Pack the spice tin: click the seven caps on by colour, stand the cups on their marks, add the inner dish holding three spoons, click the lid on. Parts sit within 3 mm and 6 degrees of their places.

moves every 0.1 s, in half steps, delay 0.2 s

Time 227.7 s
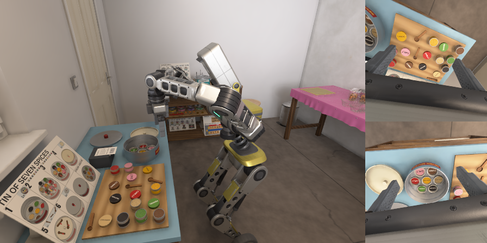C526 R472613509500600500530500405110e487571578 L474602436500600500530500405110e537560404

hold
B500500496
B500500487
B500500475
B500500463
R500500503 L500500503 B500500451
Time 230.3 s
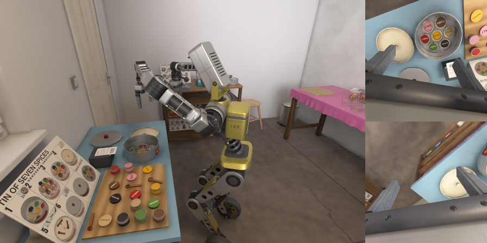C526 R485614577500600500463500407110e541571621 L440603520500600500463500407110e468560454

hold
hold
hold
hold
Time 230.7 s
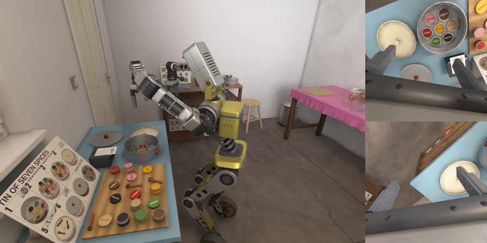C526 R483613579500600500462500407110e538571622 L437602521500600500462500407110e464560456

hold
hold
R515500521500510500500 L505520478500496500500
R531500547500520500500 L508544454500490500500
R547500565500526500500 L511558436500482500500
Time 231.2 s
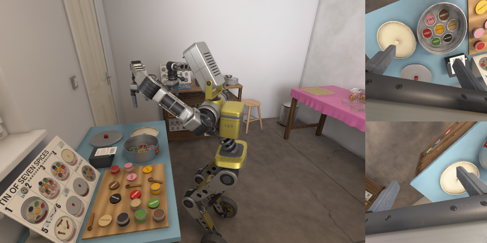C526 R483613579500600500462500407110e539571622 L437602521500600500462500407110e465560456

R554500577500532500500 L514566426500476500500
R558500582500534500500e578532528 L514572423500472500500e510524419
R558500582502534499500e576534522 L514572423500470500460e514526423
R557498583502534499500e571540519 L515570422499468498460
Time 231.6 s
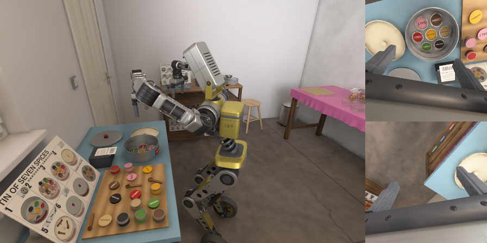C526 R493613594500600500442499418110e556578630 L440616506500600500477500403110e465565436

R554500580500534500500e564542514 L514572420499468498465e507554421
R547500568500528500500 L512572422500468500500e506574420
R536500548502520499500 L512572422500466500500e514576423
R519500526 L514572423499468498500e522578427
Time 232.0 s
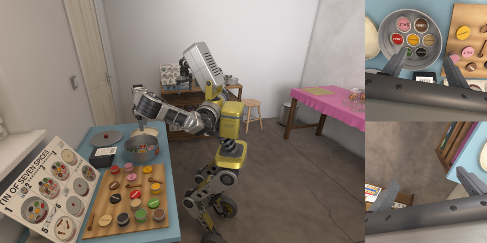C526 R504613610499600499425499434110e568585633 L443630491500600500498500400066e467572423

R505500509502504499500 L515572422499470498500e530584430
L512572422500472500500e541586434
L512568424500476500500e549578443
L511558436498482501500
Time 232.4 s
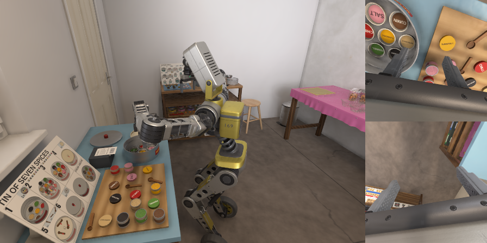C526 R509613617500600500419500441110e572589634 L446649472500600500525500403066e475595403

L508544451498488501500
L505524472
hold
R500500500 L500500500499500498500
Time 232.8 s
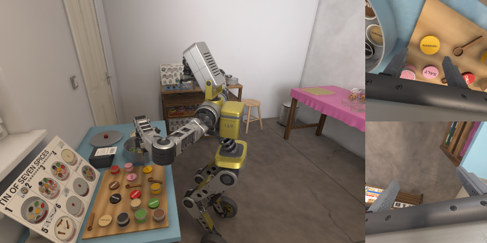C526 R509613617500600500419500441110e572589634 L448659460500600500537501407066e483605396

hold
L500504500
L502522499
L502542499
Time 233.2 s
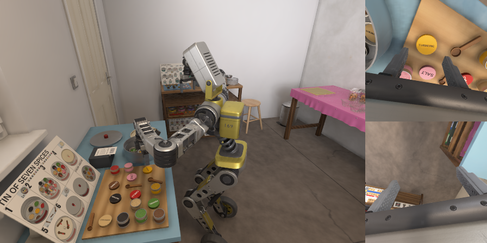C526 R509613617500600500419500441110e572589634 L448660459500600500537500407066e483605396

L500558500
L500564500
L500550500
L500528500
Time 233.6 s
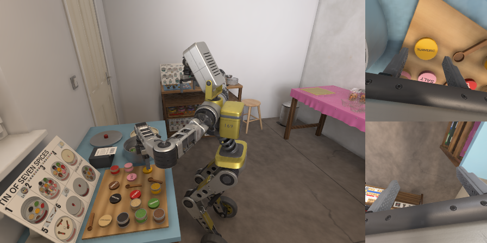C526 R509613617500600500419500441110e572589634 L448669458500600500537500407066e483606396

L500512500
hold
hold
L500498500500500500468
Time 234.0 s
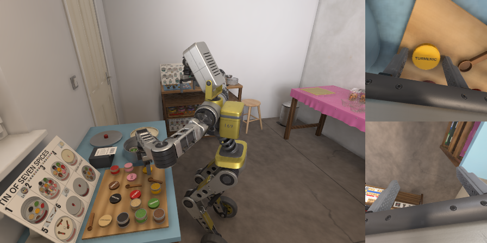C526 R509613617500600500419500441110e572589634 L448676458500600500537500407066e482607396

hold
hold
hold
hold
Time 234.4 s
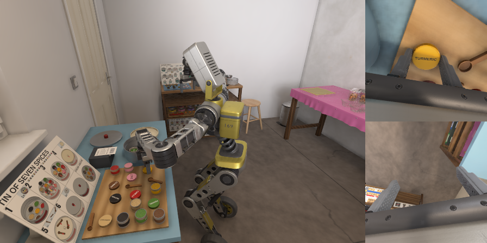C526 R509613617500600500419500441110e572589634 L448676458500600500537500407050e482607396

hold
L505480488500494500500
L511458473500486500500
L520454452500476500500
L527460436499468498500
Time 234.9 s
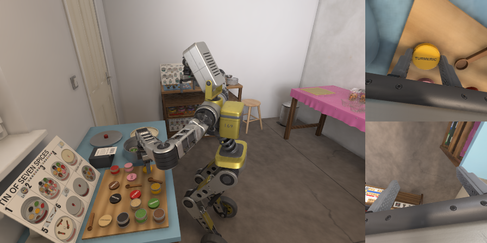C526 R509613617500600500419500441110e572589634 L450672456500600500542500409050e486609394

L531466432499466498500e579538473
L530470433499466498500e575536481
L528472434499466498500e571534488
L527472436500466500500e567528493
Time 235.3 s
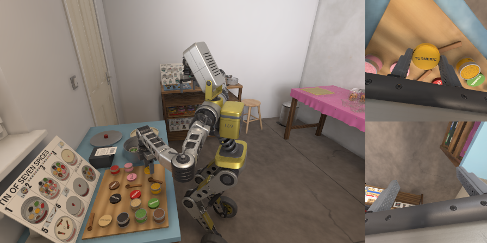C526 R509613617500600500419500441110e572589634 L455664443500600500560500420050e499616389

L531472432499466498500e573510491
L533470428499468498500e573490494
L527472436497476500500e560484497
L520478452497484500500e546486498
